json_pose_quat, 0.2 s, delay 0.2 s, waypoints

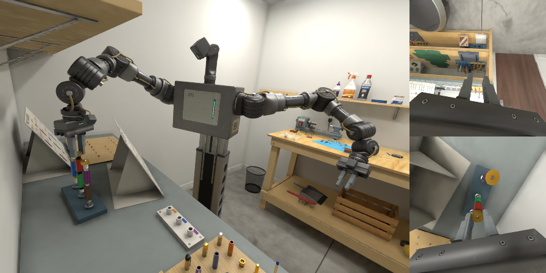R 651 -206 1066, 0 0 -100, 97 26 0, 24. L 94 701 975, 59 -32 -74, 54 84 7, 22. Base. Camera 1010 447 1341, -87 -40 -28, -44 89 9
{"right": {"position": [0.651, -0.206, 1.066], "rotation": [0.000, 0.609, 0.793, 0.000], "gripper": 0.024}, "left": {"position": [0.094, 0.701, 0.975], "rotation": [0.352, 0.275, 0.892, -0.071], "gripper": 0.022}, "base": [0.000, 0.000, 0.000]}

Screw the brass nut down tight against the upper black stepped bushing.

{"right": {"position": [0.651, -0.205, 1.066], "rotation": [0.001, 0.907, 0.422, 0.000], "gripper": 0.016}, "left": {"position": [0.095, 0.702, 0.975]}, "base": [0.000, 0.000, 0.001]}
